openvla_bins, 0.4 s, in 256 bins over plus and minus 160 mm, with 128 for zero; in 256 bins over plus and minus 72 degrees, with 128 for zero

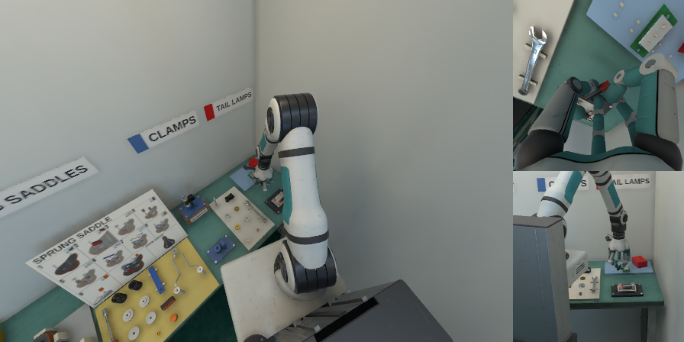R 36 73 988, -1 64 77, 91 -32 27, 16, tips 0 -13 147, 26 -9 108, 10 14 147, -10 14 148, -26 -9 109. Base. Camera 1737, 0 -65 -76

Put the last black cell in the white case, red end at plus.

166 144 115 128 172 179 19 128 128 128 128 128 128 128 128 128 128 128 128 128 128 128 128 128 128
